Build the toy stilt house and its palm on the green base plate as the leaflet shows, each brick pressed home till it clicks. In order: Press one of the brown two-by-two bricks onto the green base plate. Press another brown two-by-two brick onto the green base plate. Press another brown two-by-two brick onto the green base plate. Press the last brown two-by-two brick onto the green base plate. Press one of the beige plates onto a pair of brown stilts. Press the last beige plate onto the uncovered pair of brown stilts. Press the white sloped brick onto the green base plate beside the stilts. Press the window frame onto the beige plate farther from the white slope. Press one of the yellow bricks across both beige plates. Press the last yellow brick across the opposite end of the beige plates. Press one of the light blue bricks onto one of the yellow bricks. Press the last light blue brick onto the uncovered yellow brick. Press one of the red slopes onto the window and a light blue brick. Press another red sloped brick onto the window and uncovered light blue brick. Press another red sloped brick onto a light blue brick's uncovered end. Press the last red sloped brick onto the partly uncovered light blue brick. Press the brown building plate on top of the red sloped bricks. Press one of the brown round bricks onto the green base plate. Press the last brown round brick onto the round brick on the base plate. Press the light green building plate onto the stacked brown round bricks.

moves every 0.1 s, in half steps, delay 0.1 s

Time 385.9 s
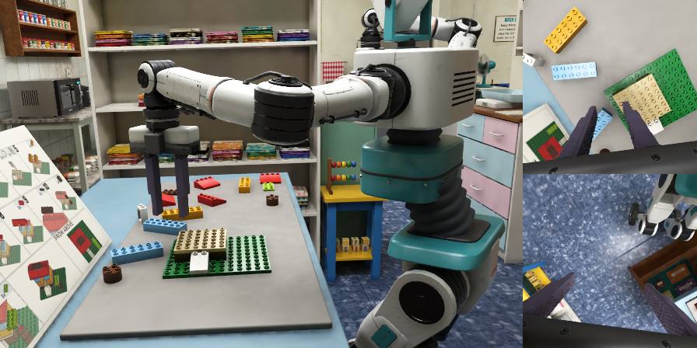C515 R589539640500600500440500420128e662487630 L453575459501600499594499467048e508519410

L446502579501538501500
L443502579501538501500
L443504579501538501500
L445506581500538503500e449490576
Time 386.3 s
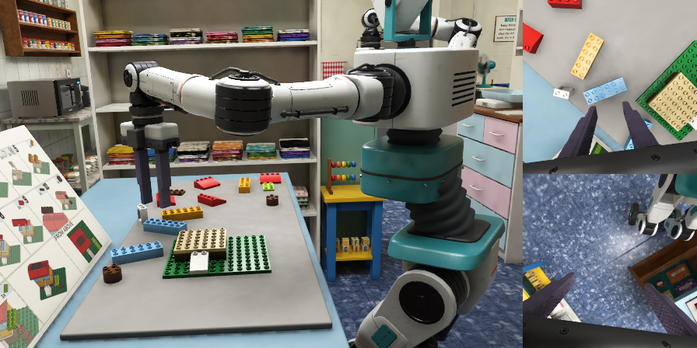C515 R589539640500600500440500420128e662487630 L441575476501600500581499441048e493518424

L446508576500536503500e455490576
L455514565500530503500e465492569
L466520548501522501500e474498554
L482512524501512501500e487504527
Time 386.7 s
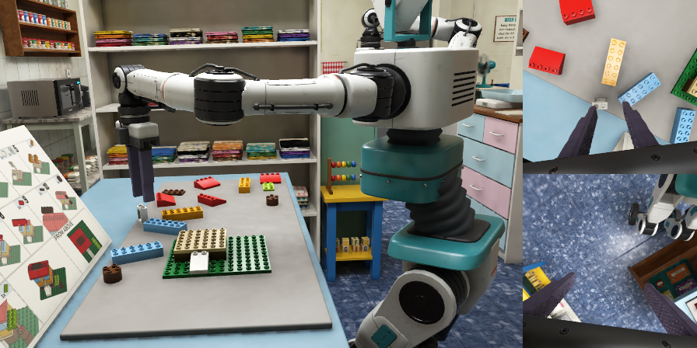C515 R589539640500600500440500420128e662487630 L430578493501600500562499422048e483516441

hold
hold
hold
L501526499499504501500
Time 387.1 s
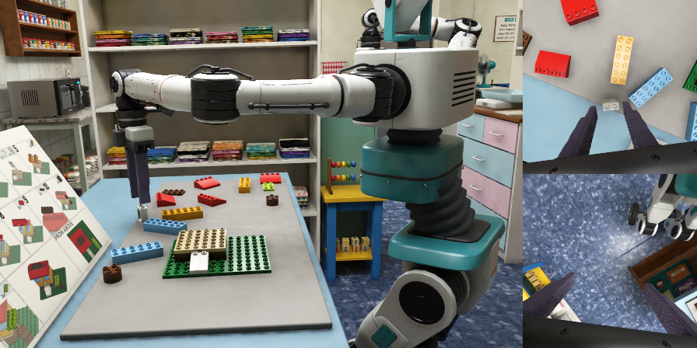C515 R589539640500600500440500420128e662487630 L427579496500600500558500418048e482517444

L501548499499508501500
L500548497500506500500
L501532499
L500516500
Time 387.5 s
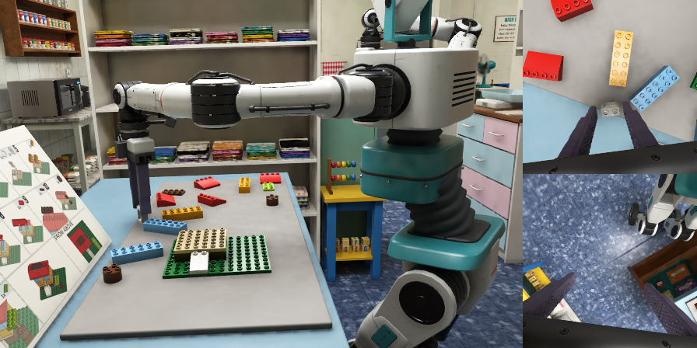C515 R589539640500600500440500420128e662487630 L427587496500600500555500416048e482519444

L500506500
hold
hold
L500500500500500500460
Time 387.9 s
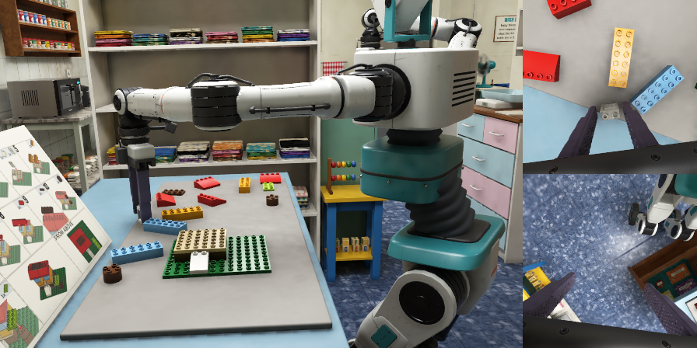C515 R589539640500600500440500420128e662487630 L428589496500600500555500416048e482520444

L500500500500500500460
L500500500500500500460
hold
L500500500500500500467
hold
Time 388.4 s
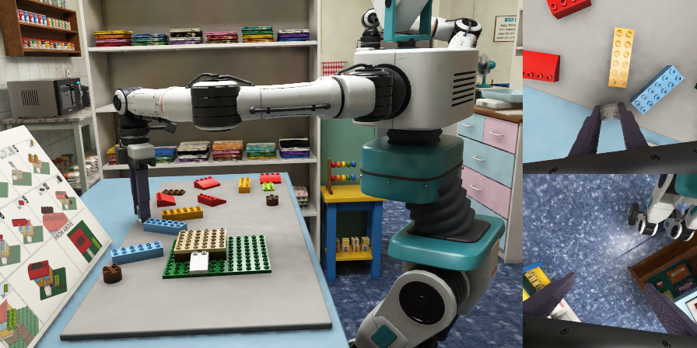C515 R589539640500600500440500420128e662487630 L428589496500600500555500416031e482520444

L500496500
L501478499
L507458496500498500500
L525452477500484500500
L548454458500466500500
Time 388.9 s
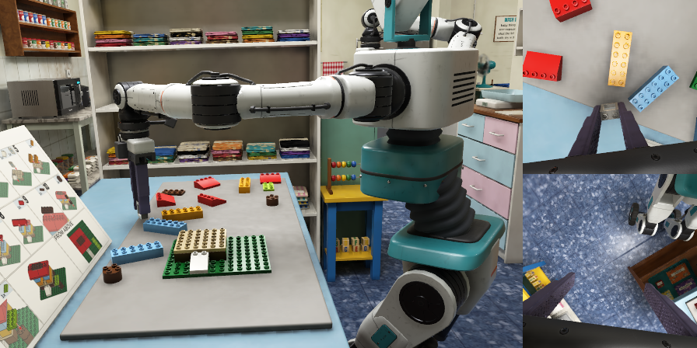C515 R589539640500600500440500420128e662487630 L428584495500600500555500417031e482518443

L564466442501454499500
L569476436500448497500
L572486434500444497500
L575492434500442497500
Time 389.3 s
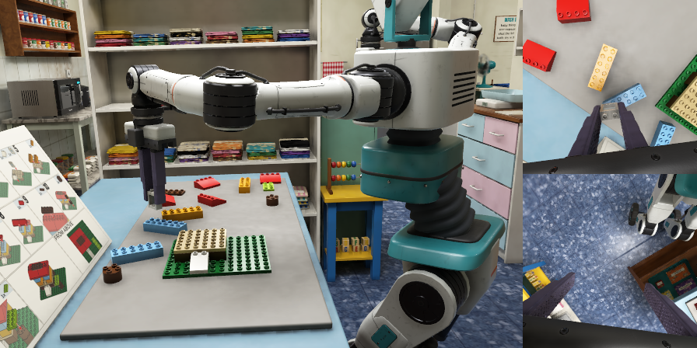C515 R589539640500600500440500420128e662487630 L440576484499600500578501438031e490517428

L575494434500442497500
L575496434500444497500
L574500435500446497500
L568504438499448499500e572512451
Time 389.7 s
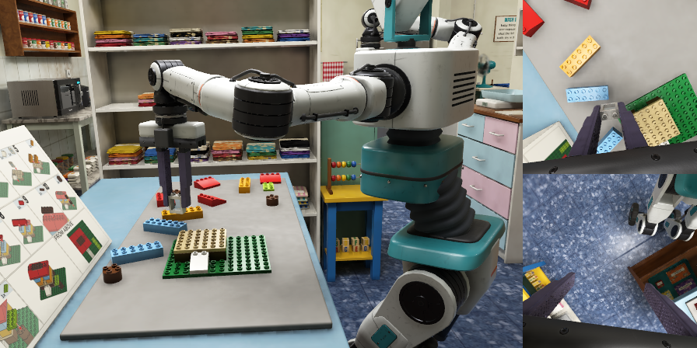C515 R589539640500600500440500420128e662487630 L454575471499600500596501471031e505519413

L552512451499458499500e561514462
Re500502500 L537516466500470497500e544510476
L520512483
L507504496500496500500
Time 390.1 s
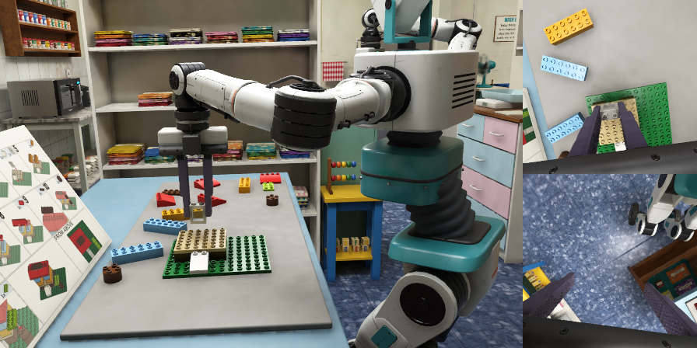C515 R589539640500600500440500420128e662487630 L468577459500600500600500508031e518521404

hold
hold
L499512499
L500522497
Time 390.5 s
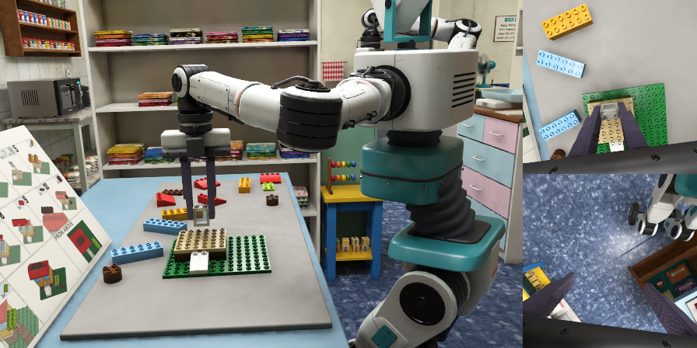C515 R589539640500600500440500420128e662487630 L469577458500600500600500510031e519521403

L501516501
L501504507
L500502503
L500500497
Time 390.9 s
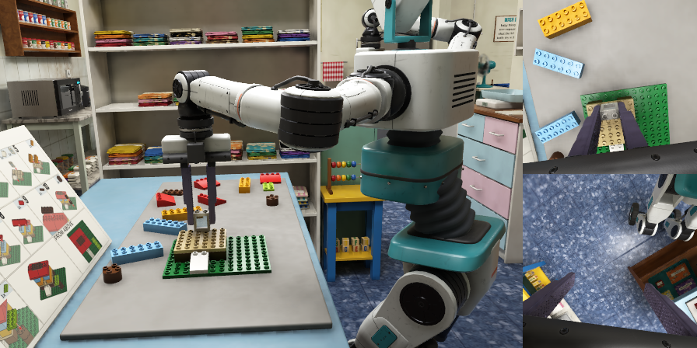C515 R589539640500600500440500420128e662487630 L469580458500600500600500510031e520521403

L499500499
L496502504
L497504503
L499508501
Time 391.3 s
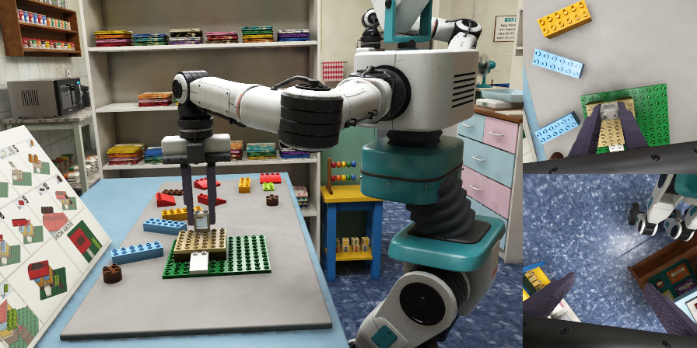C515 R589539640500600500440500420128e662487630 L469580458500600500600500510031e519521403

L500516500
L500520500
L500518500
L500516500
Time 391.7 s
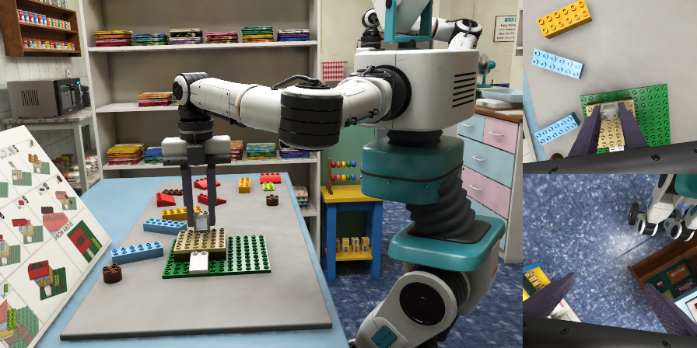C515 R589539640500600500440500420128e662487630 L469581458500600500600500510031e520521403

L500510500
L500506500
L500504500
hold
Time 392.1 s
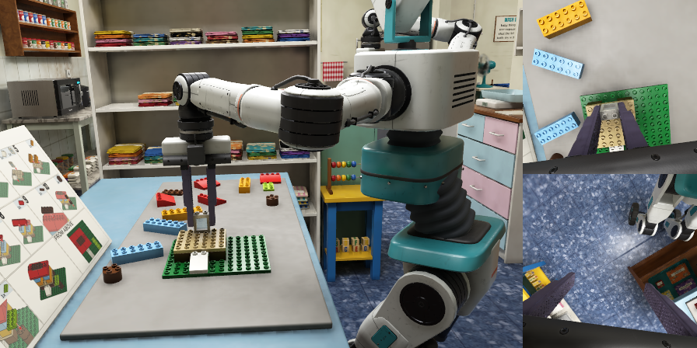C515 R589539640500600500440500420128e662487630 L469581458499600500600501510031e520521403

hold
L500504500500500500517
hold
hold
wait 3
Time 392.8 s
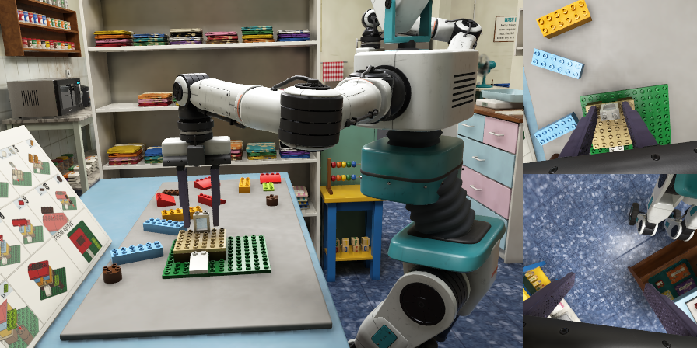C515 R589539640500600500440500420128e662487630 L469582458500600500600501510048e520521403

L500486500
L500462500
L500434500
L500412500
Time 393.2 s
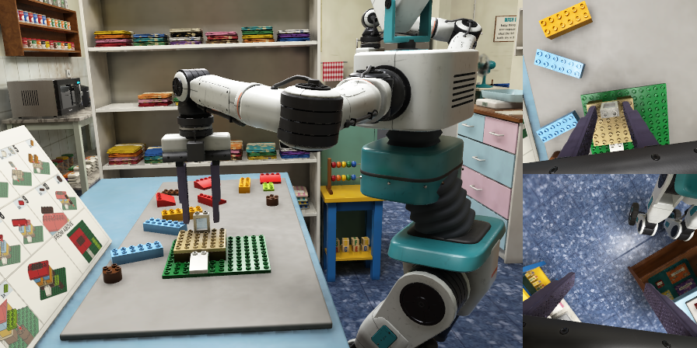C515 R589539640500600500440500420128e662487630 L469579458499600500600501510048e520521403

L503410520
L508428554
L510456583499502499500
L513486600
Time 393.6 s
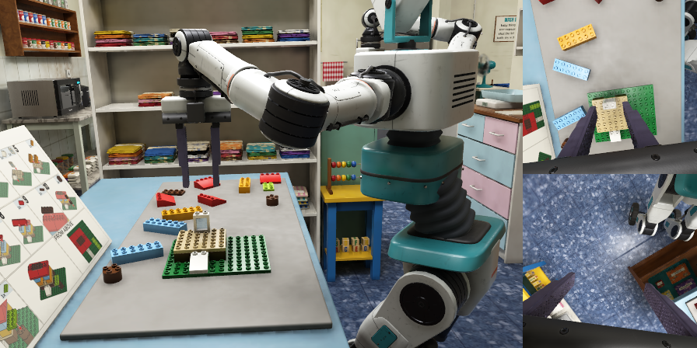C515 R589539640500600500440500420128e662487630 L470560463499600500600501510048e512520407

L515508606e436484555
L515518606501502499500e442482558
L514522605e445482561
L514526605501502499500
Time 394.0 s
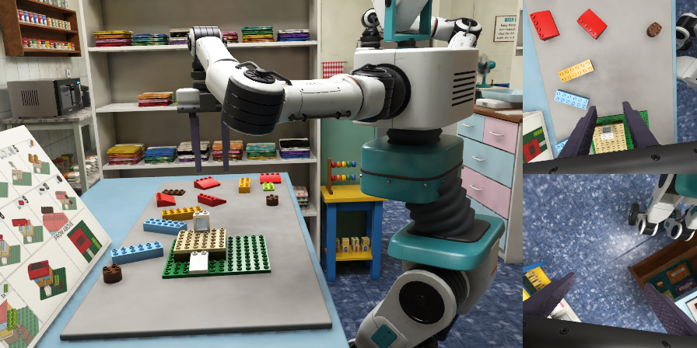C515 R589539640500600500440500420128e662487630 L473560486500600499600500508048e497516419

L514526605
L514528605501502501500
L515528603501502501500
L514526605503502500500
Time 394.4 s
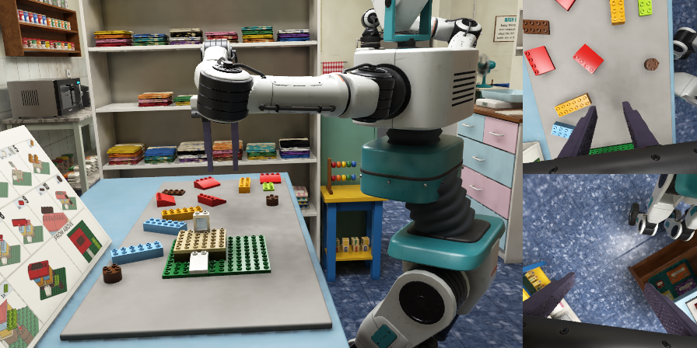C515 R589539640500600500440500420128e662487630 L476565509500600499600500507048e485514437

L514526605503502500500
L514526605501502501500e474498596
L514528605e481498598
L513528603501502501500
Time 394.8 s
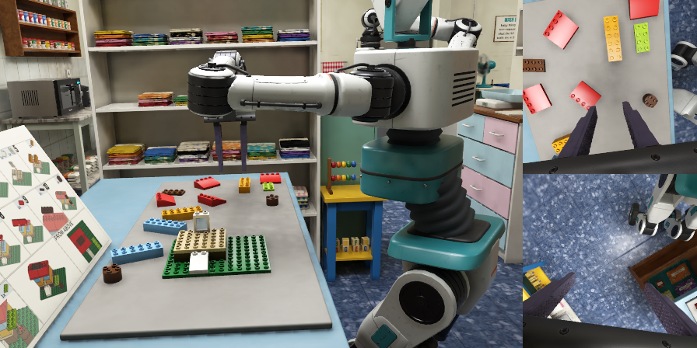C515 R589539640500600500440500420128e662487630 L480571532500600499600500506048e478514458

L513530600
L513532600503502500500
L511534588
L508536565
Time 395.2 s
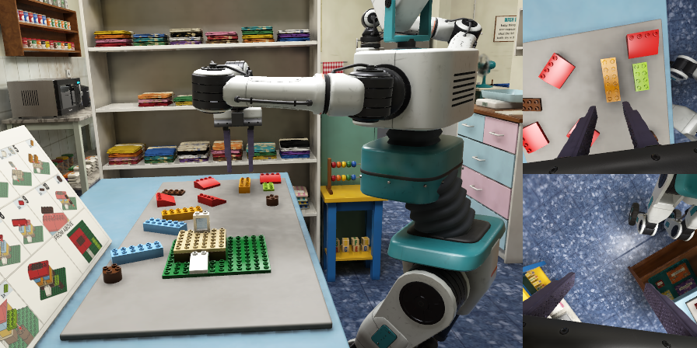C515 R589539640500600500440500420128e662487630 L483578554500600499600500505048e477516480

L503526540501502501500
L499512516
hold
L499500499
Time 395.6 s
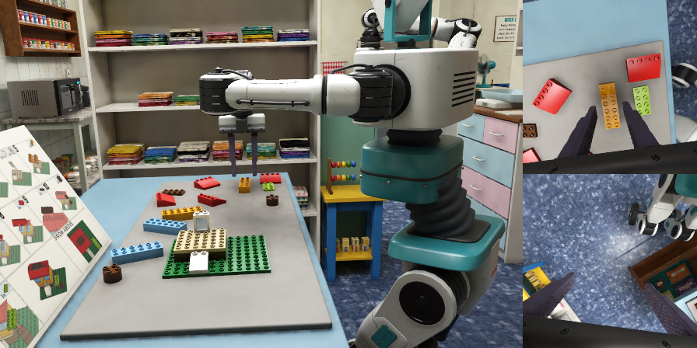C515 R589539640500600500440500420128e662487630 L484583564500600499600500503048e478518489

hold
L500510500
L500528497
L500536497
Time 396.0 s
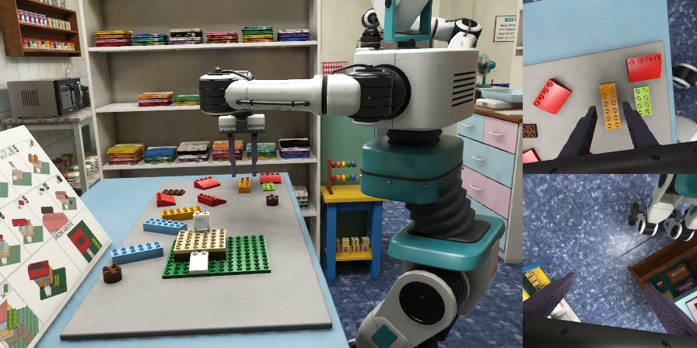C515 R589539640500600500440500420128e662487630 L484584564500600500600500503048e478519489

L501532499
L500520500
hold
hold
